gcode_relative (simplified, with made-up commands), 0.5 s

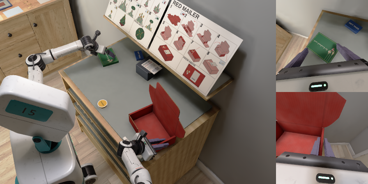R 555 -99 65, 83 4 -55, 5 -100 0, 18. L 525 651 64, 46 36 -81, 65 -76 3, 128. Base. Camera 188 -565 1190, 27 57 -78, 90 -44 -1

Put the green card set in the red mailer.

T2 G91 G1 X15.2 Y-14.6 Z2.3 A-1.1 B3.2 C38.0 S128.0
